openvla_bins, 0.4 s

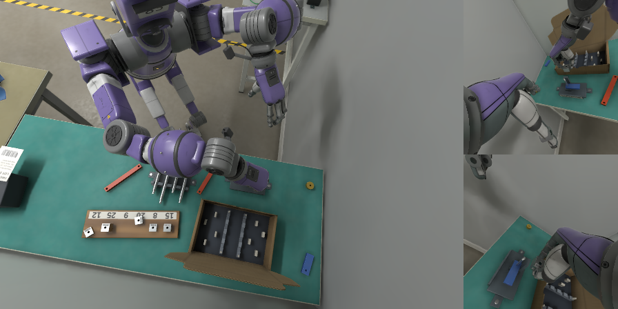R 61 81 657, -7 32 94, 97 25 -1, 11, tips 15 28 124, 15 63 125, 7 45 63, -10 42 57. L 92 -142 640, -7 32 94, -53 -81 24, 96, tips 15 12 123, 21 -106 124, 4 -106 125, -13 -107 122. Base. Camera 801, 7 -32 -94

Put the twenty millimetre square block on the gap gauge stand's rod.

128 128 128 128 128 128 0 128 128 128 128 128 128 128 128 128 128 128 128 128 128 128 128 128 128 255 128 128 128 128 128 128 128 128 128 128 128 128 131 130 138
